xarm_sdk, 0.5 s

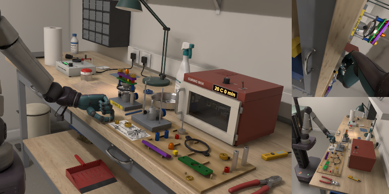R 474 -6 19, 23 -92 -33, 97 24 1, 0, tips 17 38 107, 19 52 108, 6 45 62, -10 43 55, -22 41 51. Base. Camera -73 -907 456, 58 75 -31, 80 -59 7
arm.set_servo_cartesian([473.5, -6.2, 19.0, 179.1, 71.0, 103.3])
arm.set_gripper_position(0)
arm.move_thumb(17.1, 38.3, 106.6)
arm.move_index(19.0, 51.8, 108.5)
arm.move_middle(6.3, 45.2, 62.3)
arm.move_ring(-9.7, 43.5, 55.4)
arm.move_little(-22.1, 41.5, 50.9)
base.move(0.0, 0.0, 0.0)

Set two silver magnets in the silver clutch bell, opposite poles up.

arm.set_servo_cartesian([473.5, -9.5, 18.8, 178.8, 66.2, 103.1])
arm.move_thumb(18.3, 43.1, 104.5)
arm.move_index(20.0, 46.8, 105.4)
arm.move_middle(6.3, 44.4, 63.1)
arm.move_ring(-9.8, 43.7, 55.3)
arm.move_little(-21.5, 40.6, 51.6)
